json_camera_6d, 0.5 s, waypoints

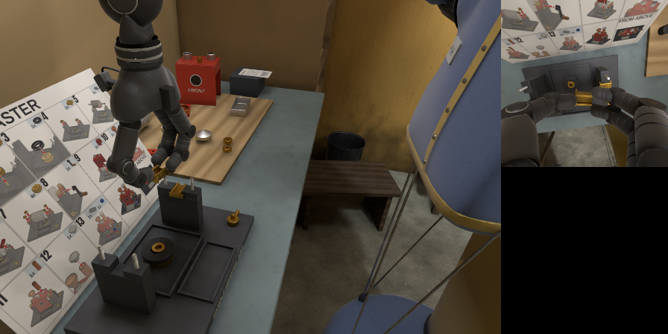R -153 8 567, -3 83 55, 46 -48 75, 21, tips 0 -24 159, 15 20 160, -15 20 160. Camera 1293, 3 -84 -55
{"arm": {"position": [-0.153, 0.008, 0.567], "rotation": [-0.887, -0.274, 0.371, 0.460, -0.480, 0.747], "gripper": 0.021, "thumb": [0.000, -0.024, 0.159], "index": [0.015, 0.020, 0.160], "middle": [-0.015, 0.020, 0.160]}}

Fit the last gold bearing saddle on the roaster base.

{"arm": {"position": [-0.180, 0.090, 0.468], "rotation": [-0.961, -0.176, 0.215, 0.276, -0.520, 0.808], "gripper": 0.007, "thumb": [0.000, -0.016, 0.155], "index": [0.015, 0.014, 0.157], "middle": [-0.015, 0.013, 0.157]}}
